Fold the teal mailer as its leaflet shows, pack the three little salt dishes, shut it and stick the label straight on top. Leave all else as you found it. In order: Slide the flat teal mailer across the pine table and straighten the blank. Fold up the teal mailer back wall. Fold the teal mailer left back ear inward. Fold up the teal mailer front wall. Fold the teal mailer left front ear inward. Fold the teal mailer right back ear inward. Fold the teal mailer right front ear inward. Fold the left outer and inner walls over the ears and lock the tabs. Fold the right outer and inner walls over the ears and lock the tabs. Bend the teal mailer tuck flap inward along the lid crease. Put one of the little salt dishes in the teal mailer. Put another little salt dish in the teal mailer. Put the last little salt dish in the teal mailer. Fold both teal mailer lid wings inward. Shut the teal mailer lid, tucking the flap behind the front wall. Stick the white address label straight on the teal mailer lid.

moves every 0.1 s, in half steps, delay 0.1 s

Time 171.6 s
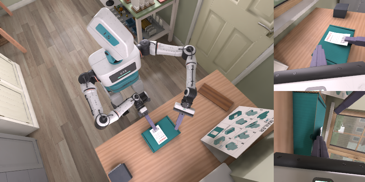C566 R509772291553524419513403480000e425725296 L541763287468561428409500541000e571717410

R500502498 L422510437e474488428
L427512440e470486429
L433528447e470502437
L440542457500502500500e472514445
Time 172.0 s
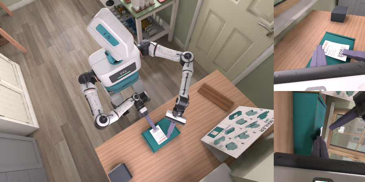C566 R509772290553524419513403479000e425725296 L525766274467562429409500542000e565716394

L465538476e483514467
L490528492e495510489
L500522500
R500498500500500500513 L500516500
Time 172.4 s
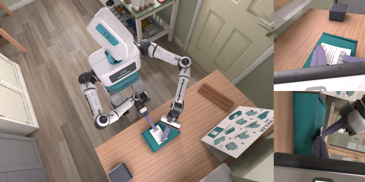C566 R509772290553525419513403479000e425725296 L521773270466562429410500543000e562718390

R500498500 L500514502
R500498500
R500498500
R500498500
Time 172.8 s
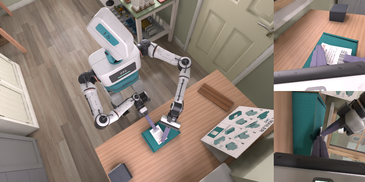C566 R509772290553525419513403479013e425725296 L521773270466560428410500543000e562719390

R500496500
R499496504
R485496522e507500504
R470492536502500500537e502500501 L499514504
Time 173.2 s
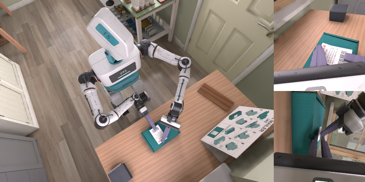C566 R508771293553525419513403479013e426725296 L521773270466560428410500543000e563719390

R452480512507500504500e470478487 L492514517
R434474477516500513500 L485516529
R425472457520500514500 L482514533
R427460454519500512500 L478516536
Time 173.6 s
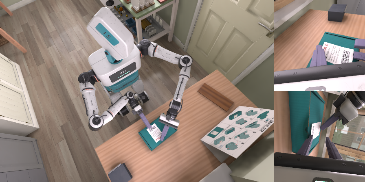C566 R497766292552533421518406472050e418720293 L518773274466560428409500543000e563717392

R429458456520502514500 L479516538
R434462459517502512500e388450499 L479516538
R461478475512500507500 L478516536e505482513
L478516536
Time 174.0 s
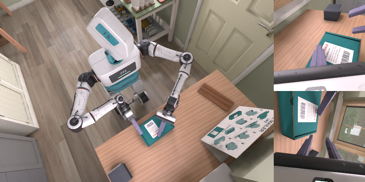C566 R482757283548549427526413459050e389707290 L513773282466560427410501543000e566713396

L481518538
R500502498 L481518538
L479518538
L480518536
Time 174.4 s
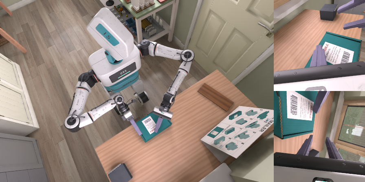C566 R482757282548549427527413459050e389707290 L508773289466560427410501543000e567713400

L489518523
L497518511
hold
hold
R495490487500500500540 L512480516
